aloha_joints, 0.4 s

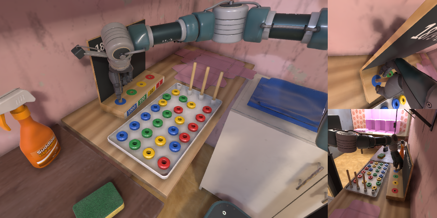R joints 82 -4 -93 59 -123 89 -78, 623 129 74, -12 9 -99, 81 -57 -15, 32, tips 15 23 124, 23 70 125, 6 70 125, -10 41 64, -22 39 58. Torso joints 690. Camera 170 425 457, 48 -59 -65, -74 -67 6
[1.438, -0.078, -1.628, 1.038, -2.155, 1.554, -1.365, 0.33, 0.015, 0.023, 0.124, 0.023, 0.070, 0.125, 0.006, 0.070, 0.125, -0.010, 0.041, 0.064, -0.022, 0.039, 0.058, 0.690]

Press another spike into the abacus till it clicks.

[1.498, 0.046, -1.595, 1.239, -2.115, 1.633, -1.318, 0.33, 0.015, 0.023, 0.124, 0.023, 0.070, 0.125, 0.006, 0.070, 0.125, -0.010, 0.040, 0.065, -0.021, 0.039, 0.059, 0.690]
